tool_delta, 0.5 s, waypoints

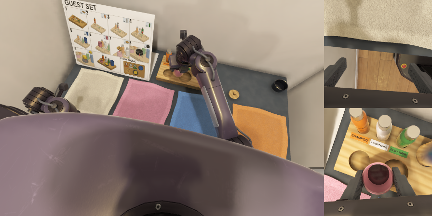R 81 579 438, -4 94 34, 99 -1 16, 49. L -387 635 201, 0 100 0, 97 0 -24, 110. Base. Head 14 68. Camera 1477, 0 93 37, 100 0 0

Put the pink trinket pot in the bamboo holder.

R521456532500500500494 L500501500499499500500 B500500500
